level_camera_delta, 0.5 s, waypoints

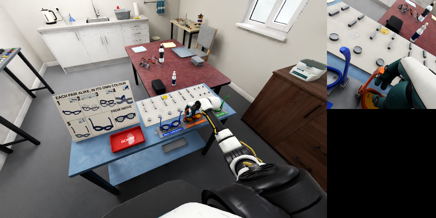R 173 663 556, -18 98 -8, -39 0 92, 16, tips 15 31 124, 24 62 125, 6 62 125, -10 40 66, -21 39 60. Base. Head -23 47. Camera 714, 0 73 68, 100 0 0

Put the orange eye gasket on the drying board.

R501517502501500500501t500500500i500500500m500500500r500501500l500500500 B500500500
